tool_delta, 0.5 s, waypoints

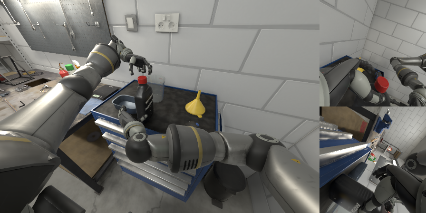R -105 309 336, 23 25 94, -97 -1 24, 81, tips 12 -8 104, 18 87 105, 3 87 105, -10 87 102, -23 85 87. L -84 174 462, 18 49 -85, -98 0 -20, 62, tips 13 -2 104, 20 -77 106, 5 -77 105, -8 -34 55, -18 -33 50. Camera 1369, 0 62 78, 100 0 0

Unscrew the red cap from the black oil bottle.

R500496502505499500500t500500501i500500500m500500500r500500500l500500500 L499498501500501500499t500499500i501500499m500500500r500501500l500500500
